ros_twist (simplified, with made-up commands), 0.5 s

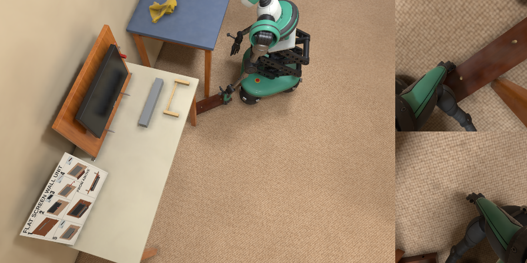R 341 -150 170, 20 72 -67, -3 -68 -73, 96, tips 15 -36 107, 21 130 107, 4 130 108, -12 131 104, -31 125 83. L 371 234 84, 51 -55 -66, 32 -59 74, 96, tips 15 36 106, 22 -130 107, 4 -132 107, -15 -129 106, -31 -125 83. Base. Camera 329 1461 2302, 8 -35 -93, -98 -18 -2

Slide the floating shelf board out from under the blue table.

right_twist: {linear: {x: 0.000, y: 0.000, z: 0.000}, angular: {x: 0.00, y: 0.00, z: 0.00}}
right_gripper: {position: 0.096}
right_thumb: {thumb_x: 0.000, thumb_y: 0.000, thumb_z: 0.000}
right_index: {index_x: 0.000, index_y: 0.000, index_z: 0.000}
right_middle: {middle_x: 0.000, middle_y: 0.000, middle_z: 0.000}
right_ring: {ring_x: 0.000, ring_y: 0.000, ring_z: 0.000}
right_little: {little_x: 0.000, little_y: 0.000, little_z: 0.000}
left_twist: {linear: {x: 0.000, y: 0.000, z: 0.000}, angular: {x: 0.00, y: 0.00, z: 0.00}}
left_gripper: {position: 0.096}
left_thumb: {thumb_x: 0.000, thumb_y: 0.000, thumb_z: 0.000}
left_index: {index_x: -0.002, index_y: -0.003, index_z: -0.002}
left_middle: {middle_x: 0.000, middle_y: 0.002, middle_z: 0.003}
left_ring: {ring_x: 0.004, ring_y: -0.003, ring_z: -0.001}
left_little: {little_x: 0.000, little_y: 0.000, little_z: 0.000}
cmd_vel: {linear: {x: 0.024, y: -0.109}, angular: {z: 0.095}}
